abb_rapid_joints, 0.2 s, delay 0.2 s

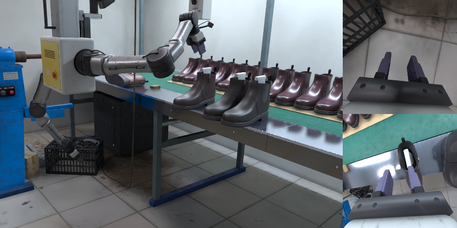R joints 98 72 -63 99 -93 94 33, 515 -461 1039, 53 6 -85, -8 -99 -12, 36. L joints -22 22 -13 60 -51 0 -101, 199 390 206, 57 2 -82, 4 -100 1, 39. Torso joints 107. Base. Camera -625 -1642 1136, 61 75 -26, 78 -63 3
T_ROB_R: MoveAbsJ [98.2,71.9,-62.7,99.4,-93.4,94.1,33.3], vmax, fine, tool0;
T_ROB_R: g_MoveTo 36.4;
T_ROB_L: MoveAbsJ [-22.3,22.4,-12.9,59.7,-51.4,-0.2,-101.1], vmax, fine, tool0;
T_ROB_L: g_MoveTo 39.2;
Set_torso [106.6];
Set_base [0.0,0.0,0.0];

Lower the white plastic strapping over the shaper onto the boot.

T_ROB_L: MoveAbsJ [-21.4,26.0,-16.6,62.8,-40.0,-11.9,-93.4], vmax, fine, tool0;
T_ROB_L: g_MoveTo 36.4;
